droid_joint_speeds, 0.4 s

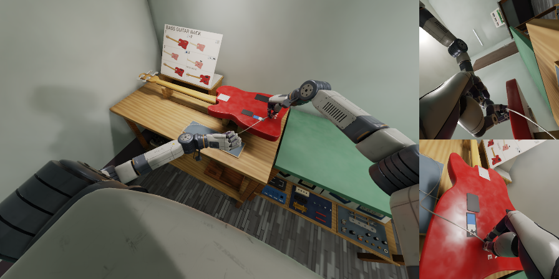R joints 79 14 -82 53 91 -52 -22, 710 -14 958, 2 -1 -100, 56 83 0, 0, tips 14 41 126, 17 51 126, 7 45 63, -10 43 56, -22 41 51. L joints 5 39 -29 106 -42 28 4, 521 95 950, 91 -41 -8, 38 89 -26, 5, tips 17 -32 106, 18 -61 108, 7 -44 74, -10 -40 66, -22 -39 59. Torso joints 737. Base. Head 26 53. Camera 116 33 1440, 54 26 -80, 44 -90 0

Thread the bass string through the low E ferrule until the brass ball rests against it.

[-0.02, -0.03, 0.07, -0.11, 0.12, -0.09, -0.03, 1.00, 0.000, 0.000, 0.000, 0.000, 0.000, 0.000, 0.000, 0.000, 0.000, 0.000, 0.000, 0.000, 0.000, 0.000, 0.000, 0.00, 0.00, 0.00, 0.00, 0.00, 0.00, 0.00, 0.94, 0.000, 0.000, 0.000, 0.000, 0.000, 0.000, 0.000, 0.000, 0.000, 0.000, 0.000, 0.000, 0.000, 0.000, 0.000, 0.000, 0.000, 0.000, 0.000, 0.00, 0.00]
